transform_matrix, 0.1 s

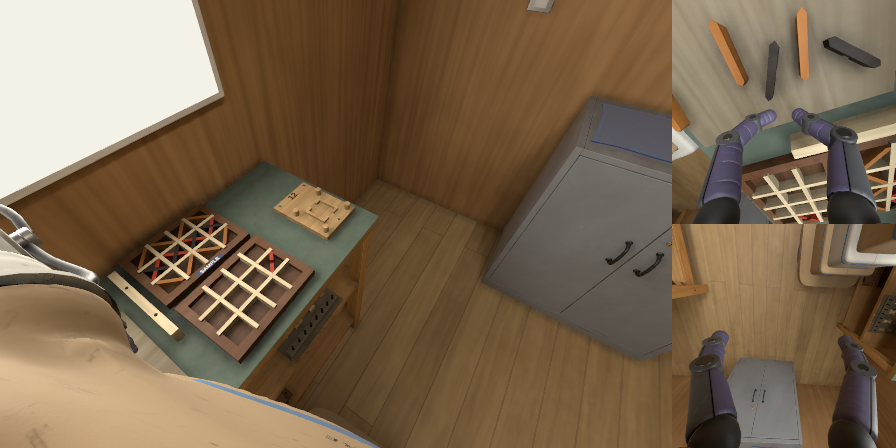R 263 -374 344, 0 0 -100, 0 100 0, 126, tips 0 -74 146, 0 74 147. L 36 496 57, 0 -1 -100, 37 93 -1, 17, tips 0 17 146, 0 -17 147. Base. Head 31 49. Camera 80 42 692, 56 34 -75, 52 -85 0
right matrix: -1.000 0.000 -0.002 0.263 0.000 1.000 0.001 -0.374 0.002 0.001 -1.000 0.344; gripper: 0.126; thumb: 0.000 -0.074 0.146; index: 0.000 0.074 0.147
left matrix: -0.931 0.366 -0.003 0.036 0.366 0.931 -0.006 0.496 0.000 -0.007 -1.000 0.057; gripper: 0.017; thumb: 0.000 0.017 0.146; index: 0.000 -0.017 0.147
base: 0.000 0.000 0.000
head: 0.549 0.851

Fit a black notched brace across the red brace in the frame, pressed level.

right matrix: -1.000 0.000 0.000 0.263 0.000 1.000 0.001 -0.374 0.000 0.001 -1.000 0.344
left matrix: -0.881 0.472 0.000 0.002 0.472 0.881 -0.005 0.504 -0.002 -0.005 -1.000 0.054; index: 0.000 -0.016 0.146
